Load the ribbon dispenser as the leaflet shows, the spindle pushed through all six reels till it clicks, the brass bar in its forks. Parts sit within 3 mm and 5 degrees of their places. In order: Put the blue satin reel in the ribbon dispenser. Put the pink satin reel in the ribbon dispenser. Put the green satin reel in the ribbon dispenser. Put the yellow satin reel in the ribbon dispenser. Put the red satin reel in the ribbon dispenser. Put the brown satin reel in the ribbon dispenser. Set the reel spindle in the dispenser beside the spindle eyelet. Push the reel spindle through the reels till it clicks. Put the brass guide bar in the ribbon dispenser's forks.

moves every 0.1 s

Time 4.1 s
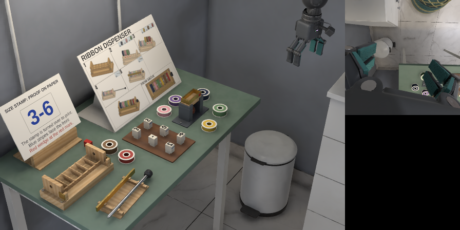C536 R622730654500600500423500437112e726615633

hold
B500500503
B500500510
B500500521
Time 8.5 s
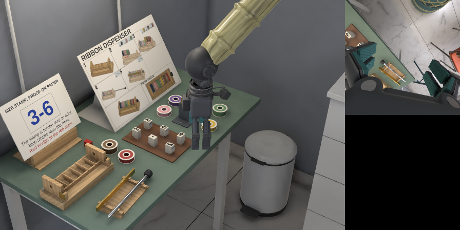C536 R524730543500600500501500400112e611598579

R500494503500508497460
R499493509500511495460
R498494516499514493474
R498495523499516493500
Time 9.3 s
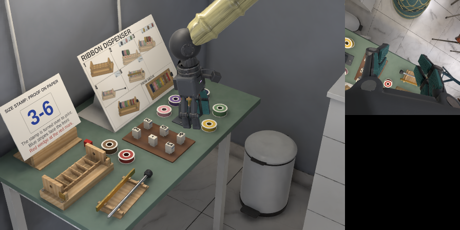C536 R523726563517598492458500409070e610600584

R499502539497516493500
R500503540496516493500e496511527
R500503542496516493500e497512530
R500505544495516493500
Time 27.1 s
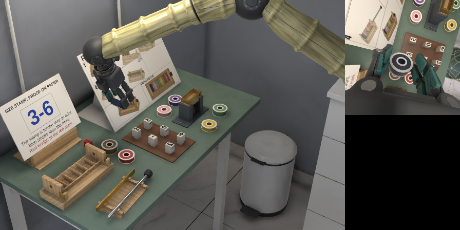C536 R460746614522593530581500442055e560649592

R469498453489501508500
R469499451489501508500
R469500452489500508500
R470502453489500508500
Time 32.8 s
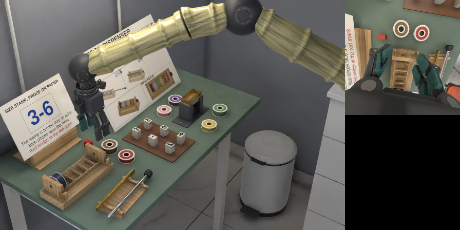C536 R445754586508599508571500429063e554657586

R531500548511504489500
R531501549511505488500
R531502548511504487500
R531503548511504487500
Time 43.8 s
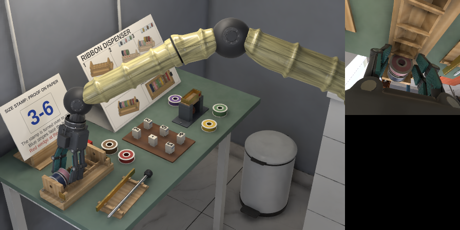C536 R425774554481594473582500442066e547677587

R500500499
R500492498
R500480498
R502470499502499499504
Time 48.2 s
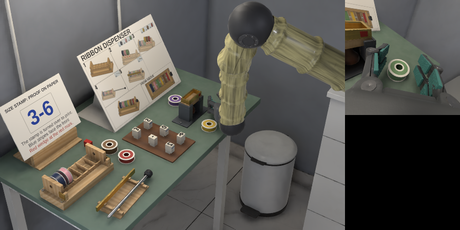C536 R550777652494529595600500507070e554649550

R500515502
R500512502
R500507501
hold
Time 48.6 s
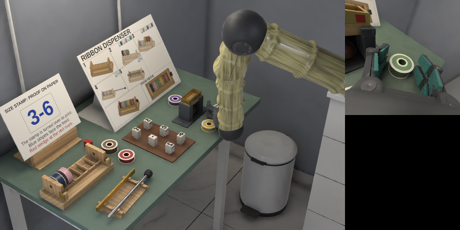C536 R550782653494529595600500507070e551654552

hold
R501499500500500500460
R500500500500500500460
R500500500500500500460
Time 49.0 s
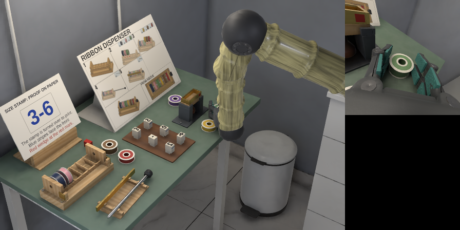C536 R550782653494529595600500507055e551654552

R500499499500500500490
R500499499500500500490
R500500500500500500490
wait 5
R500488500e506488501
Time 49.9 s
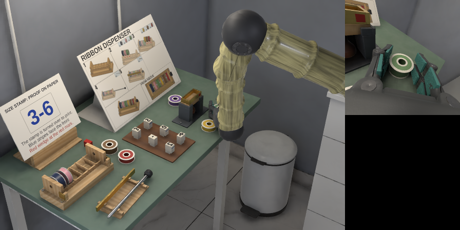C536 R550782653494529595600500507055e551654551

R500475498499500500500e513475498
R500467492495502500500e523459496
R499466484491505500500e532450494
R495469471487507500500e539446492
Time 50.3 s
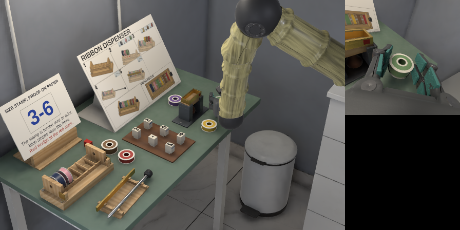C536 R550772651495534594600500505055e560638550

R490475460485507500500e541449493
R485479454484507500500e540454501
R481483453484507500500e537461512
R478486453485507501500e533468522
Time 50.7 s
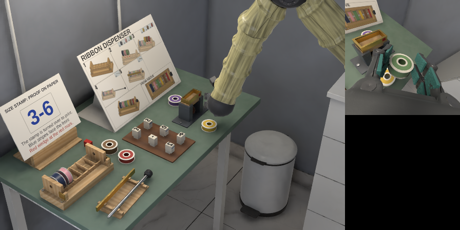C536 R544760631506556583600500493055e577618550

R475488453485506501500
R471489454485506501500
R468490455486506502500
R466492457486506502500e508496531
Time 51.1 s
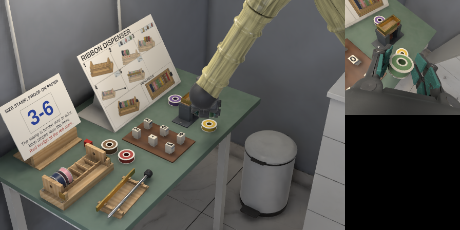C536 R532755612511572569599500484055e586611560

R464492459486506502500e503500532
R462493462486506503500e498505529
R460494463487506503500e494509525
R458495464487506503500e490513522
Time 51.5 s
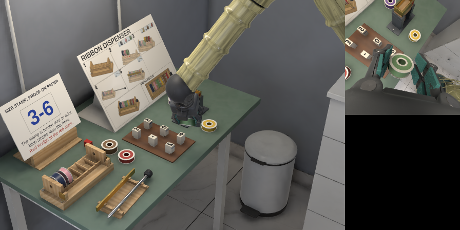C536 R516752595514584553597500475055e586612572

R456496467487505504500e488515520
R454497468487506504500e485517519
R454498470488506504500e483520516
R453498473488505505500
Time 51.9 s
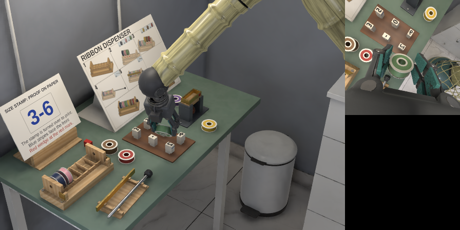C536 R497750581513593536594500467055e580619579

R451499474488505505500
R451500476488505505500
R450502478488505505500
R449502480488506506500
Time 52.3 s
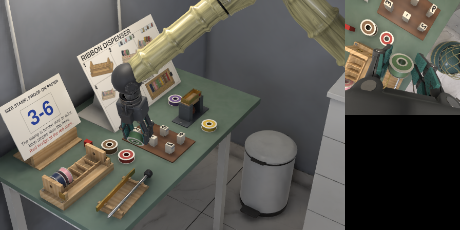C536 R479750572509597521592499461055e571630583

R448503482488506506500
R447504484488506507500
R446506485488506507500
R447508487488506507500e477540507
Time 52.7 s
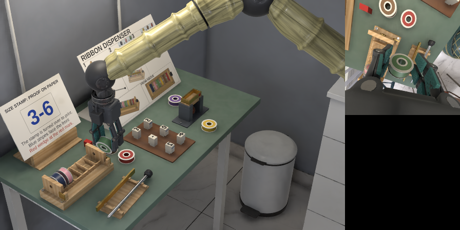C536 R453751564501600501588499452055e561645584

R448511489488506508500e477542507
R452515492488506509500
R459518494488506509500
R473517498490506508500
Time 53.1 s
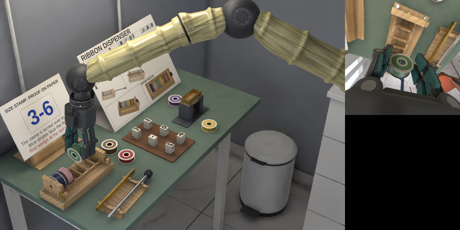C536 R433757561490598484583500445055e552662586

R486513499493504506500
R495506499496502503500
R499502499
hold
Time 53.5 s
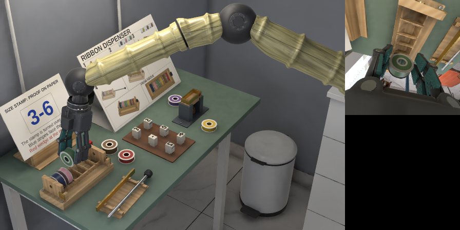C536 R429760560484596478581500442055e551666589

hold
R500511499501500500500
R500521498502500499500
R500523498
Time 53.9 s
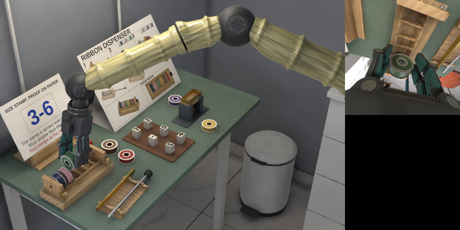C536 R429765560485597479581500442055e550668588

R499517500
R501513500
R501511499
R500510499
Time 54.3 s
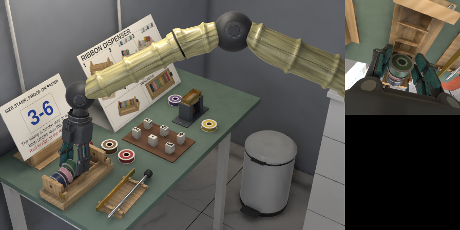C536 R429772560485597480581500442055e548672587

R500508500
hold
R501502500
hold
R501502501
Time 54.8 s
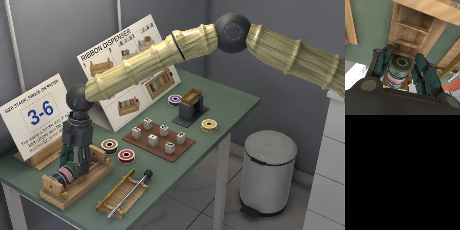C536 R429774560485597480581500442055e548673587

R501502501500500500511
hold
hold
hold
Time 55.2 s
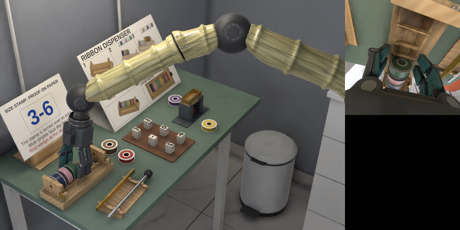C536 R429774561485597480581500442066e548673588

R500497499
R500487498
R500476498500499500504
R502463500502498499500
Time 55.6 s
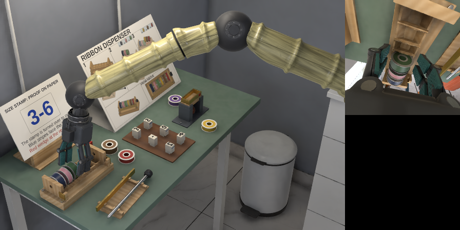C536 R429769560485597480582500442067e549670587

R506455503504497497500
R517457509508494495500
R529465517512492492500
R538472523514492492500
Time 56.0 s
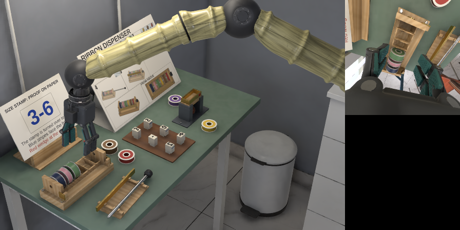C536 R436752564493599490586500449070e553658585

R543478525514492492500e520463502
R546482527514493492500e522465503
R546486529515494492500e522466501
R546489529515494493500e522467498
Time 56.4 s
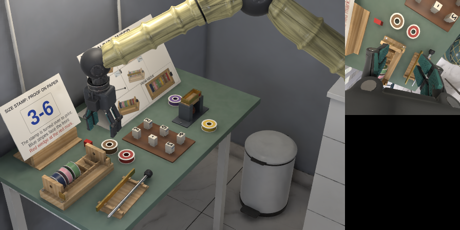C536 R455744576503599510591501458070e563642587

R547492529514494493500
R548494530514495493500
R547496530515495494500
R548498529516495494500
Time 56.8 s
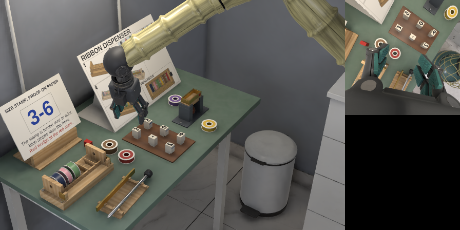C536 R475741588510595530594501466070e574628585

R548499528516496494500
R548501529515496494500e516479486
R547504529515496494500e514482484
R546507530516496495500e511484478
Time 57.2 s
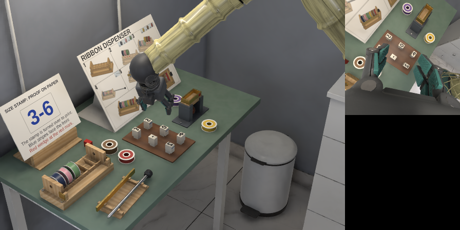C536 R496742601514585551596501473070e581618579

R545508528517496495500e507487472
R546510527517496495500e503491468
R545513527517496496500e498496465
R545517528518496496500e491503460
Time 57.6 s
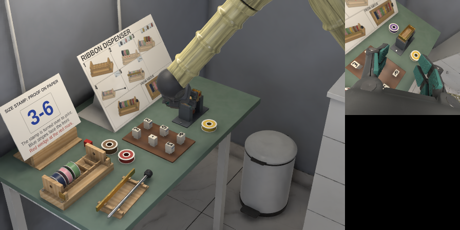C536 R515746613515569571598501479070e583614566

R543521526518496496500e483512457
R540526524519496496500e474523454
R536531522519496497500e466535454
R528536518517496497500
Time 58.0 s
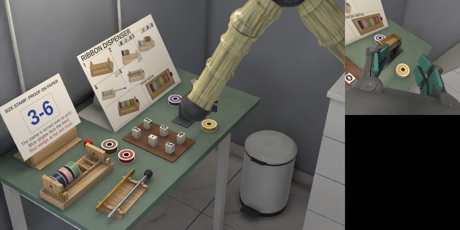C536 R532757623513547588599501485070e573623548

R521538513516497497500
R513533507512498498500
R506524502508498499500
R503512500e489518494
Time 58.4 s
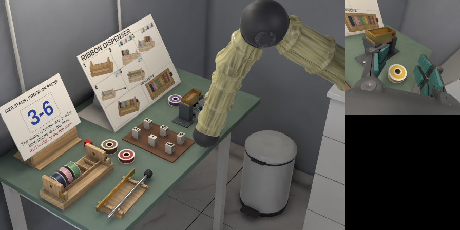C536 R538770627510530595599500489070e559642535

hold
hold
hold
R500508503
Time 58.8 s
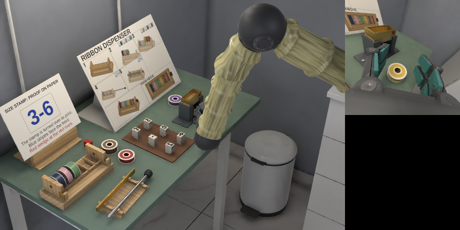C536 R538771627510529595599500490070e559643535

R501515505
R501519506
R500518505
R500515503
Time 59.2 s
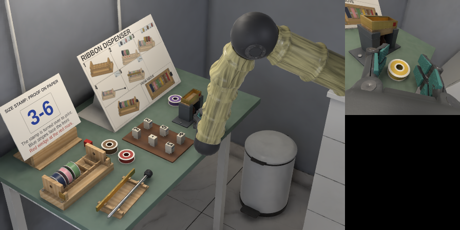C536 R538779630510529595599500489070e554650537

R500512502e493512504
R501507501e496506504
Re499502502
hold
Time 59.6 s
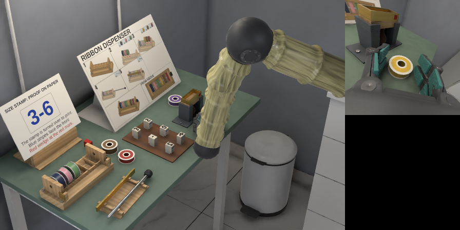C536 R538782630510529595599500489070e552653538

R500499499500500500460
R500500499500500500460
R500500500500500500460
R500500500500500500460
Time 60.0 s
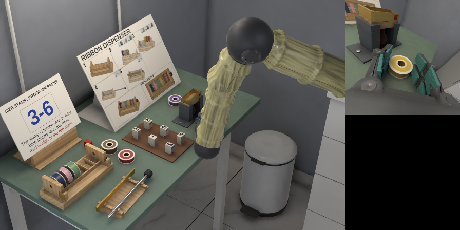C536 R538782630510529595599500490055e552653537

R500500500500500500490
R500500500500500500490
R500500500500500500490
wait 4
R500487500
R500474499499501500500
R500464492495503501500e524457509
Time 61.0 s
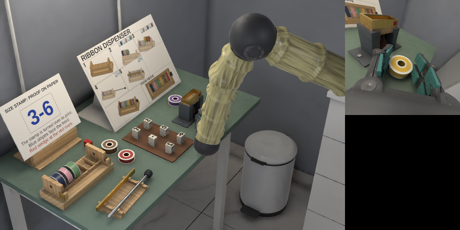C536 R538777630510530595599500489055e555648537

R497460483490505502500e533446519
R491463473486507502500e538445525
R486470463484508502500e537453528
R479476457484509503500e531463531
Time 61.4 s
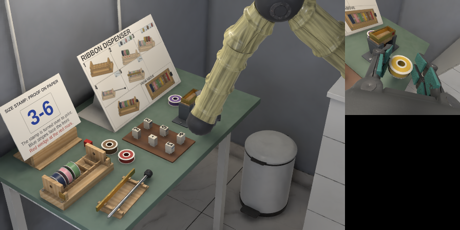C536 R535762619517547587598500480055e570625546

R473479456483508504500
R468483459483508504500
R464486461483507505500
R460488462483507505500
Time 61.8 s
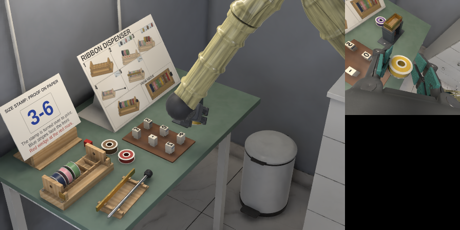C536 R522754601522568570595500469055e579617558

R458490464484506505500e500503532
R454492466484506506500
R452494469484506507500
R451496472484505507500
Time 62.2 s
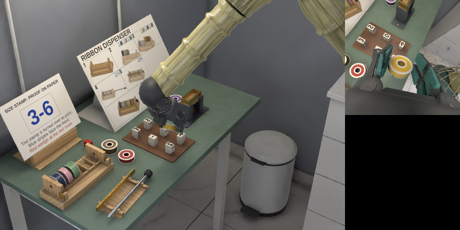C536 R502750586522584550592500460055e577620570

R449497474484505507500
R448498478485505507500
R447500480485505508500e483525523
R447502482485504509500e483528523
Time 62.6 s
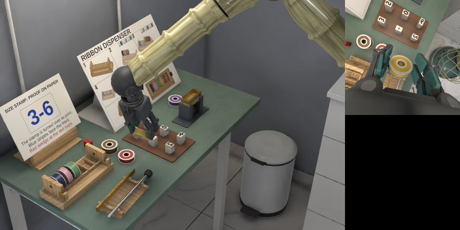C536 R480749576516594529589499454055e570629579

R446503484485504509500e482530519
R445505485485504509500e480533517
R444507487484504510500
R446510490484505510500
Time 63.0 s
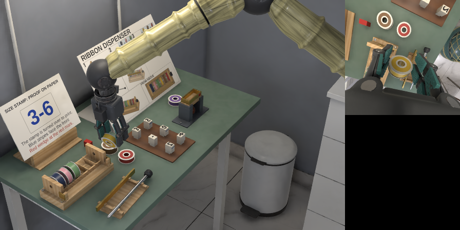C536 R456751570505600507586499449055e562643586

R448512492484505511500
R455516494485504511500
R464519497486504511500
R477518499488504509500
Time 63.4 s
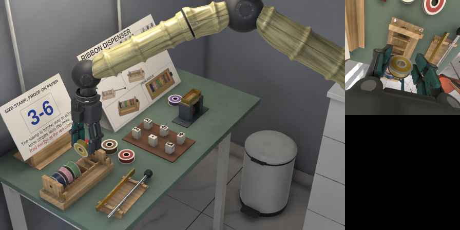C536 R437757567491599486582500443055e555659592

R489513499492502506500
R496507499496501504500
hold
hold
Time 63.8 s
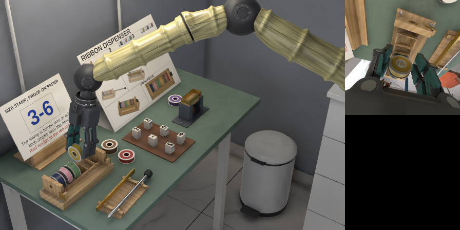C536 R434761567484596479581500442055e555663596

hold
R500511500501500499500
R499521499
R499523499
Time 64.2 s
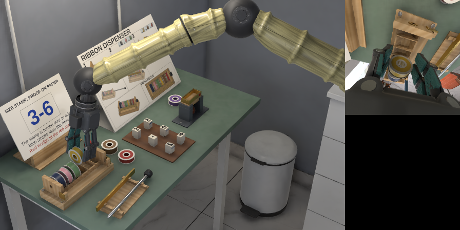C536 R434765567485597479581500442055e553665595

R500517500501500500500
R501512500
R501511499
R500510499
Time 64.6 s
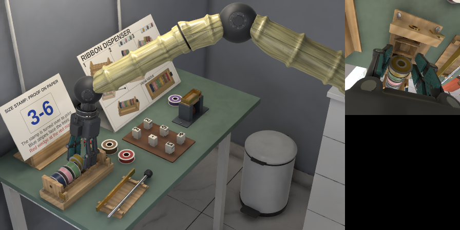C536 R434772567485597480581500442055e552668594

R500508500
R500504500
hold
hold
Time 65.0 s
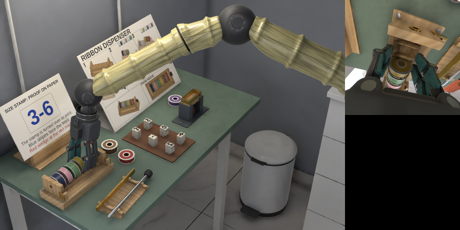C536 R434774567485597480581500442055e551669594

R500502500500500500511
hold
hold
hold
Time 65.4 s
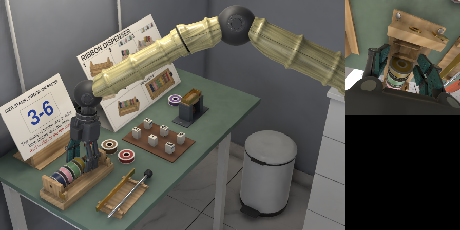C536 R434775567486597480581500442066e551670594

R501492499
R501481499
R501469500501499500504
R503460501502497498500
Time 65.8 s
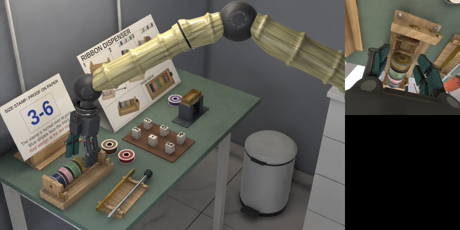C536 R434767567485597480582501442069e553666594

R508461502506494496500e506482495
R516467504510490494500e506480491
R522474506512488493500
R524477507512487493500
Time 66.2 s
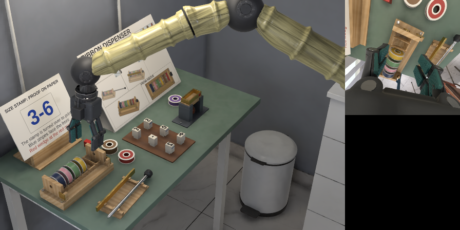C536 R440753569495599491589501454070e556656591

R524480509512487494500
R524483509513487495500
R523486508514487495500
R522488507514486495500
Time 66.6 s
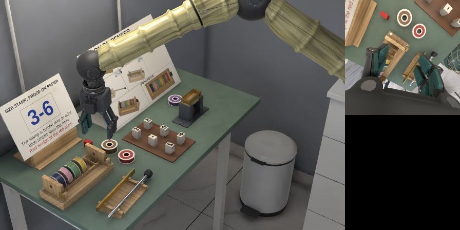C536 R450745573502600509596501472070e560646587

R520490507513486496500
R519492508513486497500
R517493508513486498500
R516494507513486499500
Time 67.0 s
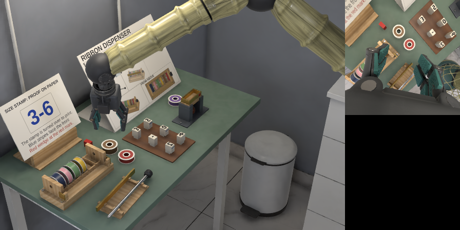C536 R457742576502596526600500490070e565637581

R515496507514487500500
R513497507514487500500
R512498506513486501500e510484487
R510500507512486502500e510485487
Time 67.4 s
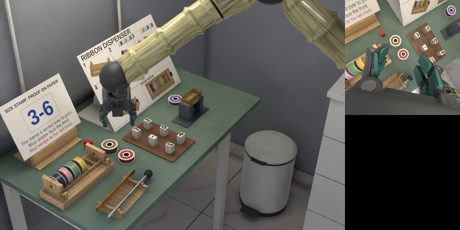C536 R464740579493588546599500514070e570629575

R510501507512486502500e510485483
R509503506512486503500e509486480
R507504504512486504500e508487477
R507506505512486504500e507489475
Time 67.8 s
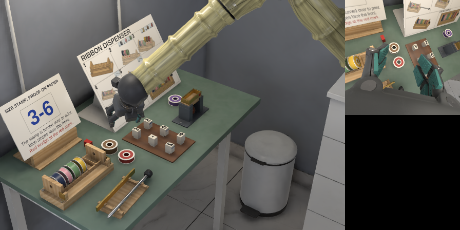C536 R468741582478578558594500535070e574623567

R506508505511486505500
R505510504511486506500
R504512504511486506500
R503513504510486507500e499501463
